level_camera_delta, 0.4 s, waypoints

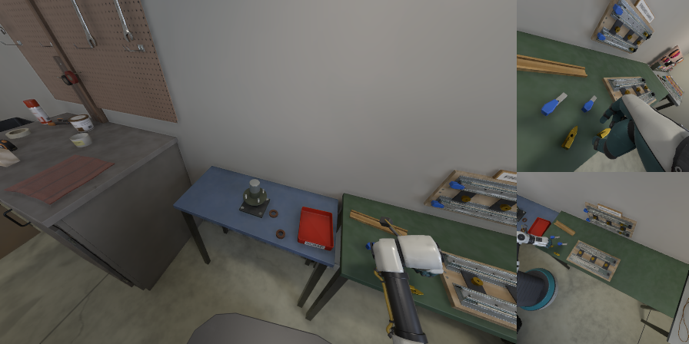R 483 609 239, 0 100 -1, 96 0 28, 16, tips 15 25 124, 15 68 125, 6 44 74, -10 40 66, -21 39 60. Base. Camera 698, 0 64 77, 100 0 0

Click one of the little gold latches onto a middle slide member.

R500500500500500500501t500500500i500499499m500500500r500500500l500500500 B506546501
